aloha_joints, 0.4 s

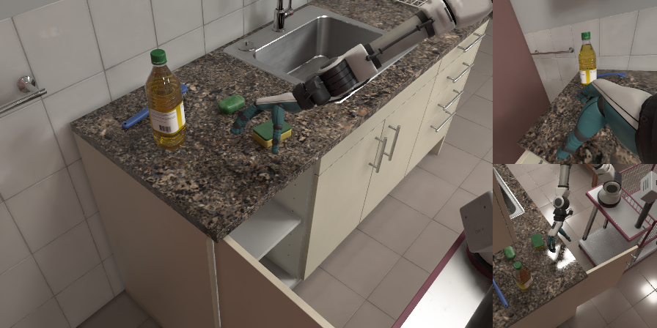R joints 44 38 70 118 69 -3 -58, 830 130 1040, -4 66 -75, 99 12 5, 96, tips 15 -12 123, 21 106 124, 4 106 125, -13 107 122. Camera 271 755 1728, 50 -54 -68, -73 -68 0
[0.773, 0.666, 1.228, 2.061, 1.207, -0.049, -1.020, 1.00, 0.015, -0.012, 0.123, 0.021, 0.106, 0.124, 0.004, 0.106, 0.125, -0.013, 0.107, 0.122]

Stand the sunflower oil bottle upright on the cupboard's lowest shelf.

[0.639, 0.657, 1.169, 1.869, 1.354, -0.349, -0.892, 1.00, 0.015, -0.012, 0.123, 0.021, 0.106, 0.124, 0.004, 0.106, 0.125, -0.013, 0.107, 0.122]
